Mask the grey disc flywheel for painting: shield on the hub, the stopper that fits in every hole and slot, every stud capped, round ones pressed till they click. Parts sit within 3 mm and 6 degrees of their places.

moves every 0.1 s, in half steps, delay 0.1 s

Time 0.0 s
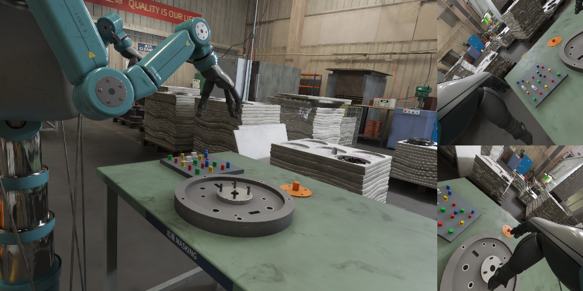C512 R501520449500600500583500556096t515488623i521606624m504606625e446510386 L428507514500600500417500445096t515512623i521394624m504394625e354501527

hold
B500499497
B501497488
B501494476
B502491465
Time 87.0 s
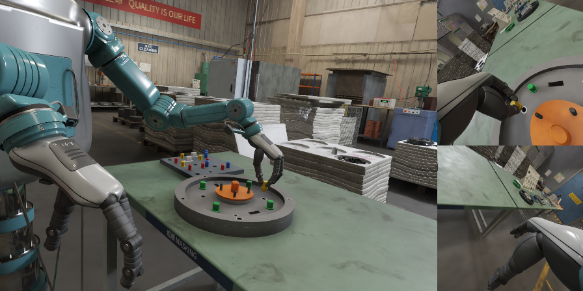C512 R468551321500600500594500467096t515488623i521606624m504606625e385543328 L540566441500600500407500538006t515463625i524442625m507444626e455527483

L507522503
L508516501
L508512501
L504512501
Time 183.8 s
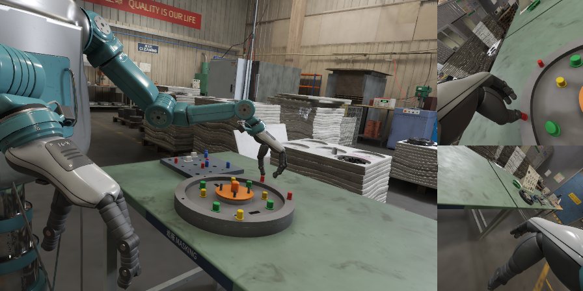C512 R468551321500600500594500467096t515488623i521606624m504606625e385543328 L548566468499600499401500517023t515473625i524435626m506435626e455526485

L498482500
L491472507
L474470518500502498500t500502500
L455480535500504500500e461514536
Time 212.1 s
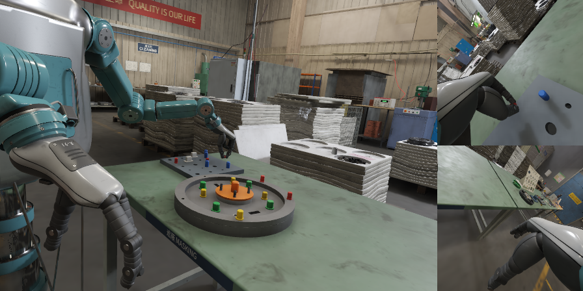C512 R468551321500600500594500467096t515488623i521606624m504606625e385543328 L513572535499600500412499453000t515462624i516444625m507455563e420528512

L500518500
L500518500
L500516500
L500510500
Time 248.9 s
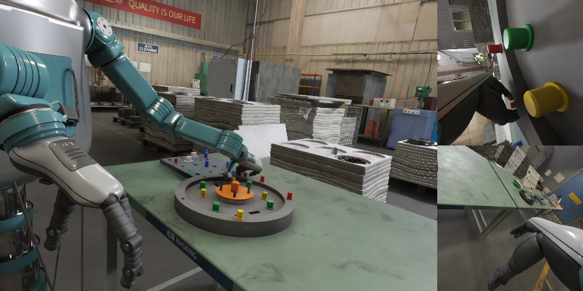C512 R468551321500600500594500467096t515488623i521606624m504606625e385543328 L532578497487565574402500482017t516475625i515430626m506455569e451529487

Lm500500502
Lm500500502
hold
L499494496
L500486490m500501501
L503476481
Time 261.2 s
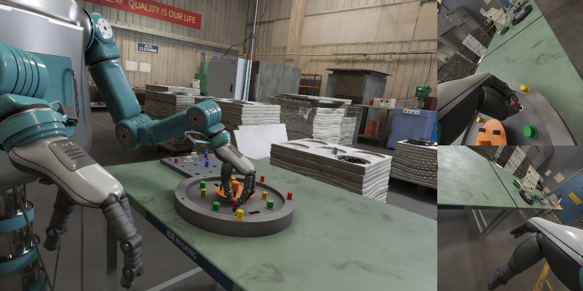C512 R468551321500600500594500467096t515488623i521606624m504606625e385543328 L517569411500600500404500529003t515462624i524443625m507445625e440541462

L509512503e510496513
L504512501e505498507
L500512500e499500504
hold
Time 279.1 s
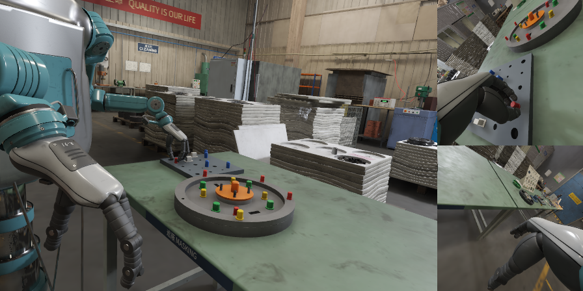C512 R468551321500600500594500467096t515488623i521606624m504606625e385543328 L464575520500600500402500521014t515468624i524439625m506439625e373521510

Lt500497500i500506500m500505500
Lt500496500i500506500m500505500
Li500506500m500505500
Lt500498499i499502499m500501499
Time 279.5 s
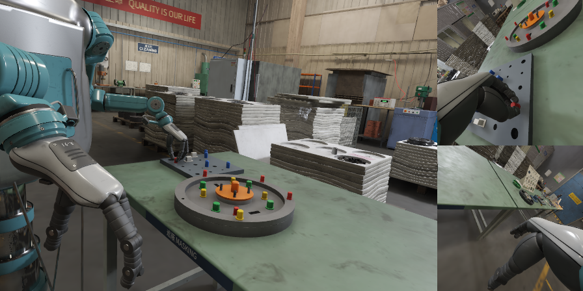C512 R468551321500600500594500467096t515488623i521606624m504606625e385543328 L464575520500600500402500521006t515466624i525445626m506444626e373521510

Lt501492497i498504497m500503497
Lt501486495i498506497m500505496
Lt502485495i498507497m500506497
L500498500
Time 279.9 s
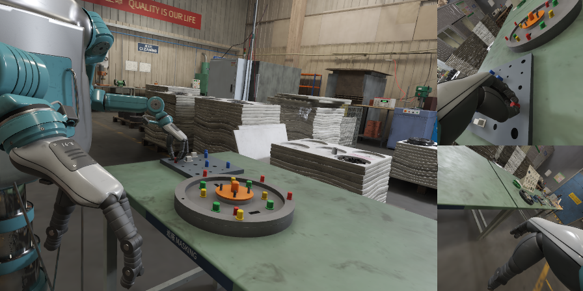C512 R468551321500600500594500467096t515488623i521606624m504606625e385543328 L464575520500600500402500521004t515464624i524446625m506445625e373521510

L500484500t501487496m500507497
L502468498
L502454490500504500500
L505446477500510500500
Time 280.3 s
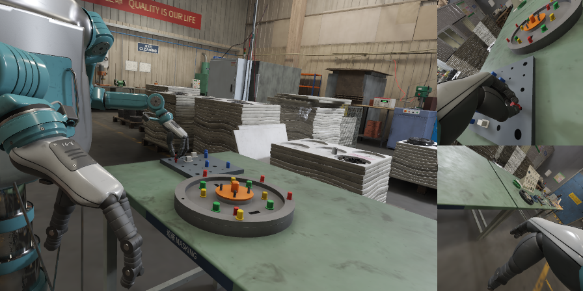C512 R468551321500600500594500467096t515488623i521606624m504606625e385543328 L464571520500600500402500521004t516464624i524446625m507444625e372520511

L510448446500520500500e506492511
L516456415500528500500
L519472394500534500500
L520484388500534500500
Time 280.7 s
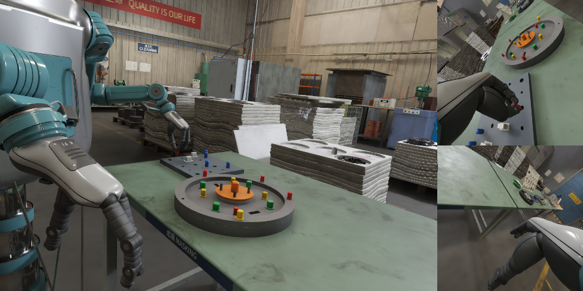C512 R468551321500600500594500467096t515488623i521606624m504606625e385543328 L467561507500600500407500536004t516464624i523447625m507444625e374518513

L519494386500534500500
L521498386498536500500
L521500386498536500500
L521500384498536500500i499505498m499508496
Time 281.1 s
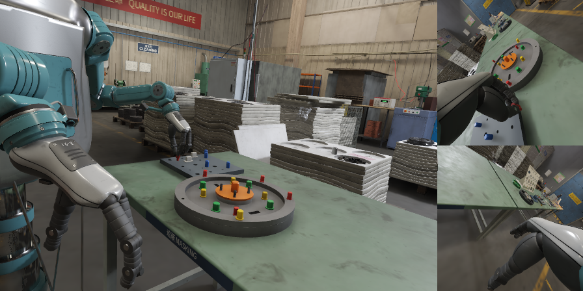C512 R468551321500600500594500467096t515488623i521606624m504606625e385543328 L471560483500600501419500558004t516464624i523447625m507444625e383519516

L519500384500534498500
L519500386500534498500e590526495
L521500386498536500500e599528485
L521500386498536500500e605526474
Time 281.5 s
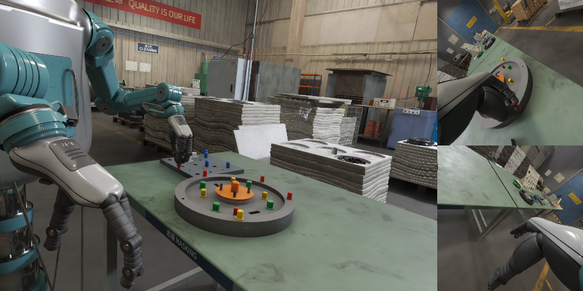C512 R468551321500600500594500467096t515488623i521606624m504606625e385543328 L475560459500600501435500576003t516464624i524447625m507444625e400524518

L521500386498536500500e603528460
L519500386498534500500e597532443
L520498390498526500500t500487495i499504499e585534431
L519500400498516500500e566532425
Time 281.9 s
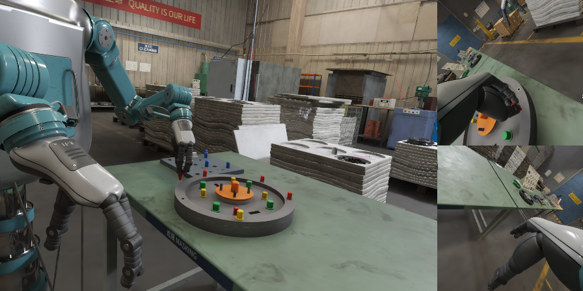C512 R468551321500600500594500467096t515488623i521606624m504606625e385543328 L479560436500600501456499590003t516464624i524447625m507444625e421530510

L517508427498508500500
L514514456
L507510481t499489497i499503499m499507497
L503504493t499492497i500502499m499506497
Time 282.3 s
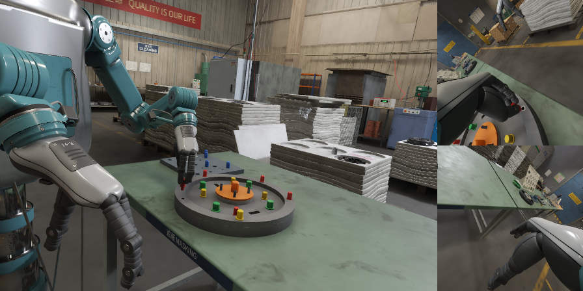C512 R468551321500600500594500467096t515488623i521606624m504606625e385543328 L483562422500600500461500592003t516464624i524447625m507444625e431535498

hold
hold
hold
hold
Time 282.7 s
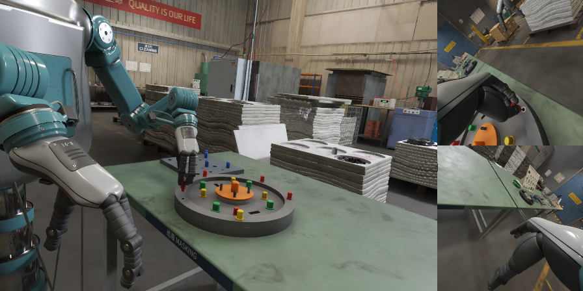C512 R468551321500600500594500467096t515488623i521606624m504606625e385543328 L483562422500600500461500592003t516464623i524447625m506444625e431535497

hold
L498508498
L495518497
L497522494
L503518493
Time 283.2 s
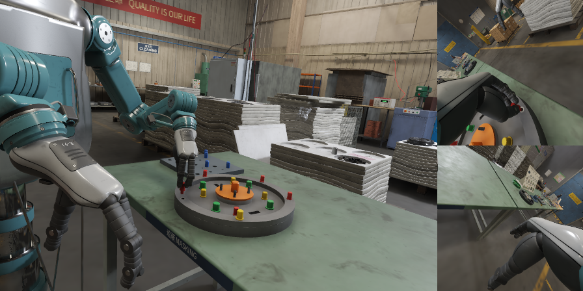C512 R468551321500600500594500467096t515488623i521606624m504606625e385543328 L482564422500600500461500592003t516464623i524447625m506444625e431535497

L507514495
L508512497
L504512497
L500512500
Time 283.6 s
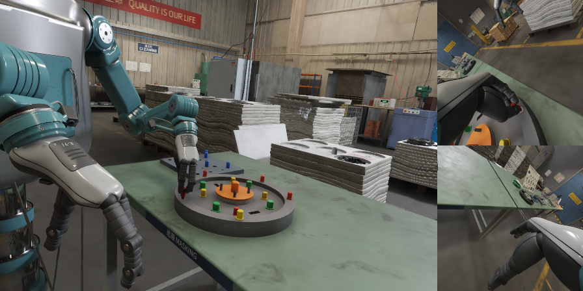C512 R468551321500600500594500467096t515488623i521606624m504606625e385543328 L484567421500600500461500592003t516464623i524447625m506444625e430536496

hold
hold
hold
L500504500t499496499i500501500m500503499
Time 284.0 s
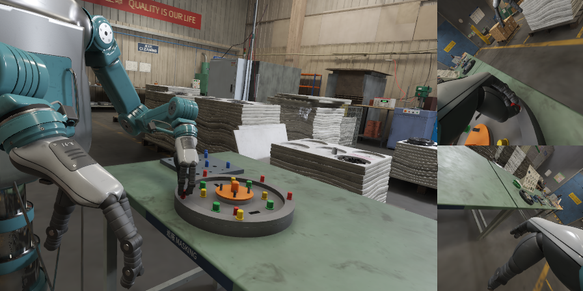C512 R468551321500600500594500467096t515488623i521606624m504606625e385543328 L483569421500600500461500592003t516464623i524447625m506444625e430536496

L500506500t499500500i500501500m500501500
Lt500501500i500499500m500499500
Lt500501500i500498500m500498500
Lt500501500i500496500m500497500
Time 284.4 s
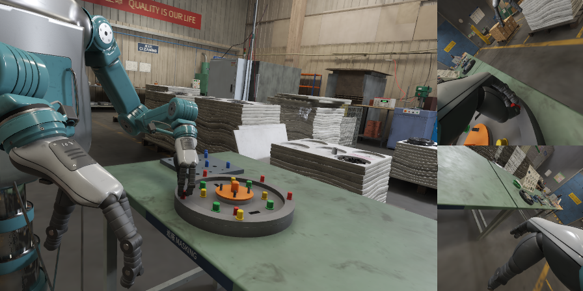C512 R468551321500600500594500467096t515488623i521606624m504606625e385543328 L483569421500600500461500592006t516466624i524447625m506444625e430536496

Lt500502500i500496500m500496500
L500496500t500506500i500490500m500493500
L500490500t500508500
L502480498t500504500
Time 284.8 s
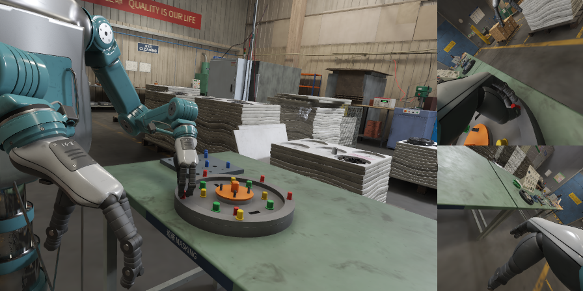C512 R468551321500600500594500467096t515488623i521606624m504606625e385543328 L483569421500600500461500592016t516470624i524440625m506438625e430537496

L505476491t499500500
L508482483t500498500m501499500
L511496478
L508512485
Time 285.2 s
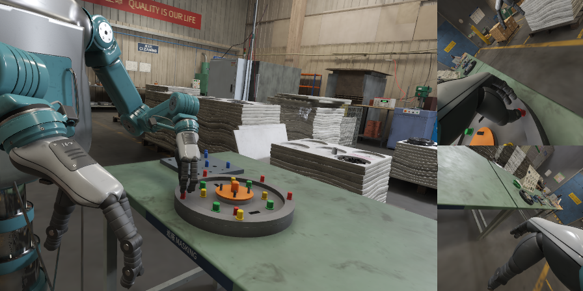C512 R468551321500600500594500467096t515488623i521606624m504606625e385543328 L485565418500600500461500592022t515472624i524435625m506435625e432536494

L503524493i499500500
L500528500
L498534502
L500534502t499500501
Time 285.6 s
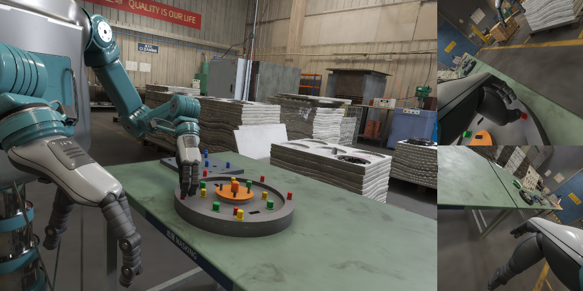C512 R468551322500600500594500467096t515488623i521606624m504606625e385543328 L485567417501600500461500592022t516472624i524435625m507435625e433537492

Lt499499501
hold
hold
L498518502t498498501
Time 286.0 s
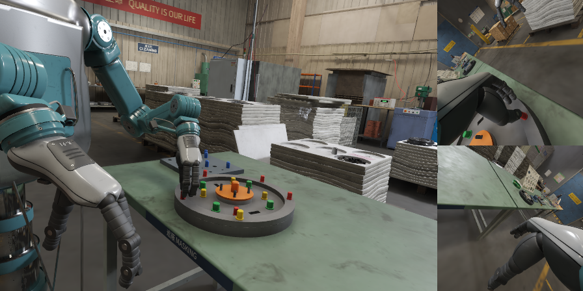C512 R468551322500600500594500467096t515488623i521606624m504606625e385543328 L486567417500600501461500592022t516472624i523435625m507435625e434537492

L498502502
L500488502t498499501
L499476504
L497470521t500501500
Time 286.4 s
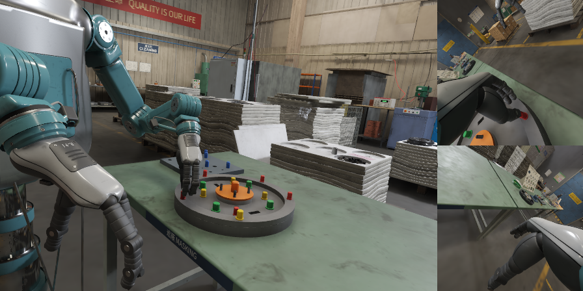C512 R468551321500600500594500467096t515488623i521606624m504606625e385543328 L486565417500600501461499592021t514471625i523435625m507435625e434537492

L496474541500498498500
L494486570500496500500e472482553
L493494590500492500500e455476567
L491498604500492500500e447466577
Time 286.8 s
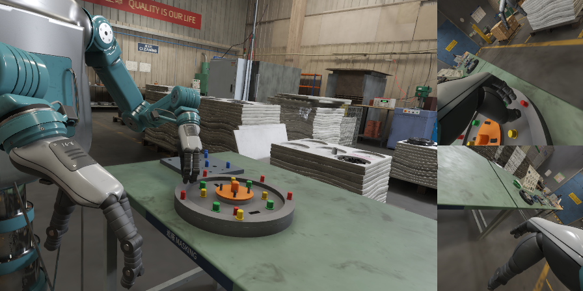C512 R468551321500600500594500467096t515488623i521606624m504606625e385543328 L484561428500600500459500591022t514472625i523435625m507435625e432534499

L492500608500492500500e443460575
L492500608500492500500
L492500606500490500500
L492500606502492500500
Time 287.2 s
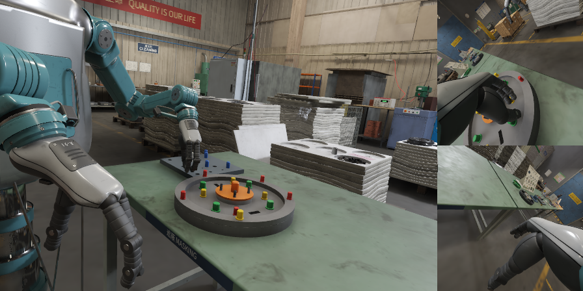C512 R468551321500600500594500467096t515488623i521606624m504606625e385543328 L483561450501600500453501588022t514472625i523435625m507435625e420526514

L492502608502492502500e440470533
L492502608500492502500
L492502608500490500500
L492500608502490500500
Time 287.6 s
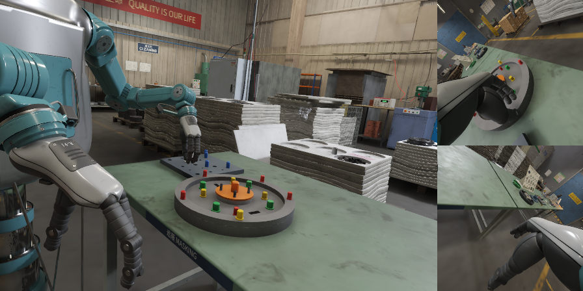C512 R468551321500600500594500467096t515488623i521606624m504606625e385543328 L481561472500600499448501585022t514472625i523435625m507435625e407519522

L492500608502490502500
L492500608502492502500
L492502606500492500500
L492502606500492500500
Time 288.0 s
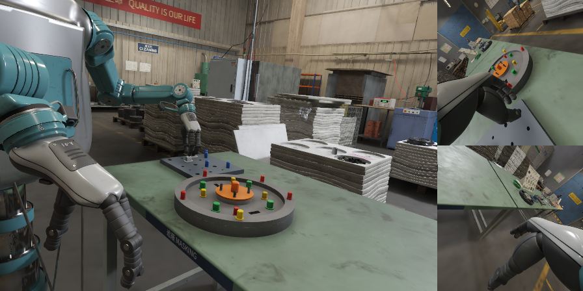C512 R468551321500600500594500467096t515488623i521606624m504606625e385543328 L479560495500600500443500582022t514472625i523435625m507435625e398516524

L490502607502490500500
L492504606502490500500
L491514604502492502500
L494528592
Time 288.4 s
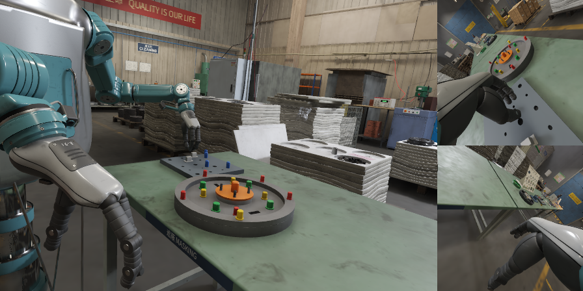C512 R468551321500600500594500467096t515488623i521606624m504606625e385543328 L477561517501600500437501578022t514472625i523435625m507435625e395514524

L497542571500498500500
L498544543
L498538516
L499522504
